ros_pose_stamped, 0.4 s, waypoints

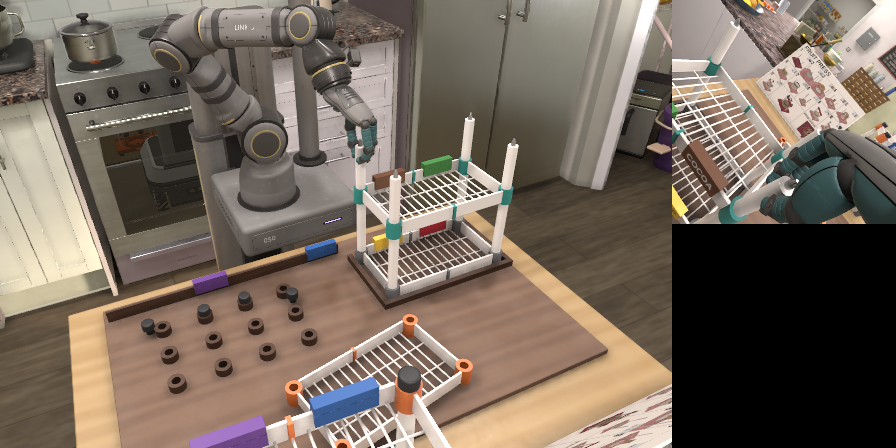R 420 60 239, 1 1 -100, 99 16 1, 8, tips 13 27 105, 20 49 106, 6 48 105. Base. Camera 1136 -308 663, -75 33 -57, 43 90 -3
pose: {position: {x: 0.4196, y: 0.0600, z: 0.2389}, orientation: {x: -0.648, y: -0.762, z: -0.008, w: 0.001}}
gripper: {position: 0.0083}
thumb: {thumb_x: 0.0130, thumb_y: 0.0275, thumb_z: 0.1047}
index: {index_x: 0.0200, index_y: 0.0488, index_z: 0.1062}
middle: {middle_x: 0.0056, middle_y: 0.0480, middle_z: 0.1051}
base: {forward: 0.0000, left: 0.0000, turn_left: 0.000}

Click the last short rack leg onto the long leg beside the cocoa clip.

pose: {position: {x: 0.4193, y: 0.0601, z: 0.2402}, orientation: {x: -0.647, y: -0.762, z: 0.002, w: 0.000}}
gripper: {position: 0.0106}
thumb: {thumb_x: 0.0129, thumb_y: 0.0258, thumb_z: 0.1050}
index: {index_x: 0.0198, index_y: 0.0506, index_z: 0.1064}
middle: {middle_x: 0.0055, middle_y: 0.0496, middle_z: 0.1054}
base: {forward: 0.0001, left: 0.0001, turn_left: 0.000}
